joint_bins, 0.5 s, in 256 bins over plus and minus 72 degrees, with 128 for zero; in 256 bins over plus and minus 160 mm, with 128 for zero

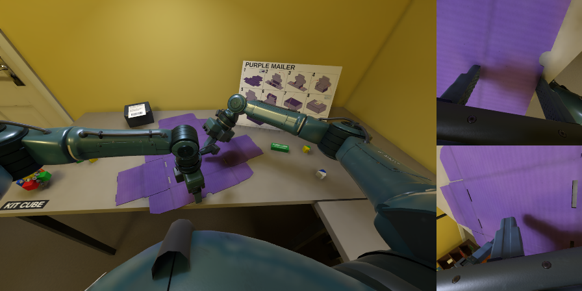R joints 70 33 -74 80 107 -71 27, 508 -53 47, -12 62 -77, 17 -76 -63, 0. L joints 87 17 -100 106 83 -81 11, 374 5 13, 3 1 -100, -98 -19 -3, 82. Torso joints 292. Base. Head -13 43. Camera 107 -18 445, 71 -16 -69, -22 -98 0

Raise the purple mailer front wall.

126 127 128 126 127 129 126 0 125 129 134 113 151 124 108 178 128 128 128 128 128 128
